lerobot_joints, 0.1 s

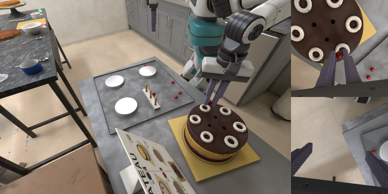R joints 95 16 -79 105 -82 100 -90, 372 -15 218, 0 0 -100, 0 100 0, 128. L joints 58 133 -77 108 -72 73 54, 137 621 160, 1 -1 -100, 99 -17 1, 18. Torso joints 355. Base. Camera 332 985 545, 9 -70 -71, -100 -8 -5
{"right_j1.pos": 95.0, "right_j2.pos": 16.4, "right_j3.pos": -79.3, "right_j4.pos": 105.0, "right_j5.pos": -82.1, "right_j6.pos": 100.4, "right_j7.pos": -90.3, "right_grip.pos": 100, "left_j1.pos": 58.0, "left_j2.pos": 133.5, "left_j3.pos": -77.1, "left_j4.pos": 107.8, "left_j5.pos": -71.7, "left_j6.pos": 73.0, "left_j7.pos": 54.1, "left_grip.pos": 14, "t1.pos": 355.2, "forward.pos": 0.0, "left.pos": 0.0, "turn_left.pos": 0.0}

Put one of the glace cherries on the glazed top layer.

{"right_j1.pos": 95.0, "right_j2.pos": 16.4, "right_j3.pos": -79.3, "right_j4.pos": 105.0, "right_j5.pos": -82.1, "right_j6.pos": 100.4, "right_j7.pos": -90.2, "right_grip.pos": 100, "left_j1.pos": 60.2, "left_j2.pos": 135.8, "left_j3.pos": -81.5, "left_j4.pos": 99.5, "left_j5.pos": -70.6, "left_j6.pos": 74.3, "left_j7.pos": 42.7, "left_grip.pos": 13, "t1.pos": 355.3, "forward.pos": -0.1, "left.pos": -0.1, "turn_left.pos": 0.0}
